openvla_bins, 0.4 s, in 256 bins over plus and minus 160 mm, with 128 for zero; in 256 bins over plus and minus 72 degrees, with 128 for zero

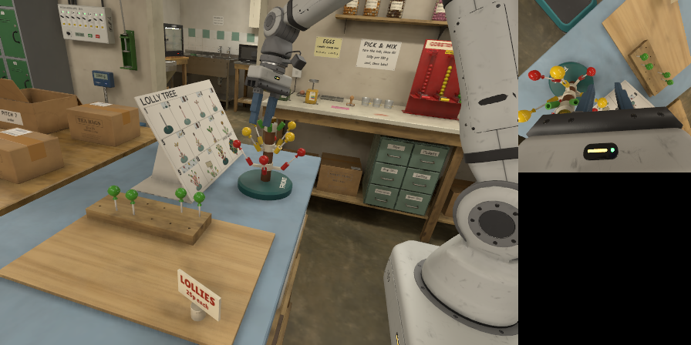R 3 -131 736, -23 95 20, -72 -3 -70, 37. Base. Camera 421, 8 -90 -42

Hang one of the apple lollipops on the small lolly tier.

83 172 96 135 107 116 85 128 128 128
